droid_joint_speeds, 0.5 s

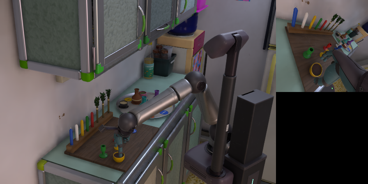R joints -79 33 2 78 -37 83 115, 255 478 72, 0 0 -100, 91 -42 0, 68, tips 15 5 124, 24 88 125, 7 88 125, -10 40 66, -22 39 60. Torso joints 549. Base. Camera -867 1236 976, 72 -55 -41, -60 -80 3

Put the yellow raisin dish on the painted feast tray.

[0.01, 0.02, 0.00, 0.02, 0.01, -0.03, 0.01, 0.29, 0.000, 0.000, 0.000, 0.000, 0.000, 0.000, 0.000, 0.000, 0.000, 0.000, 0.000, 0.000, 0.000, 0.000, 0.000, 0.000, 0.000, 0.000, 0.000]
